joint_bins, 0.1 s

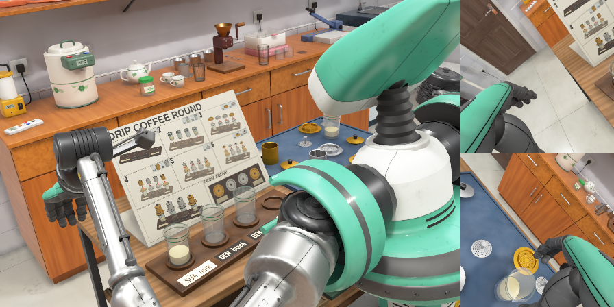R joints 101 59 -78 44 101 -68 -35, 636 -530 135, 0 0 -100, 96 28 0, 72, tips 15 3 125, 24 91 126, 6 91 125, -10 40 66, -21 39 60. L joints 114 114 -69 124 98 -85 11, 350 447 243, 0 0 -100, -100 1 0, 96, tips 15 12 123, 21 -106 124, 4 -106 125, -13 -107 122, -28 -104 102. Torso joints 200. Base. Camera -327 652 685, 72 -55 -43, -63 -77 -7

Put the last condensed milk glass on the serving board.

126 128 128 128 129 130 128 192 128 128 128 128 128 128 128 128 128 128 128 128 128 128 128 128 128 128 128 128 128 128 255 128 128 128 128 128 128 128 128 128 128 128 128 128 128 128 128 128 128 128
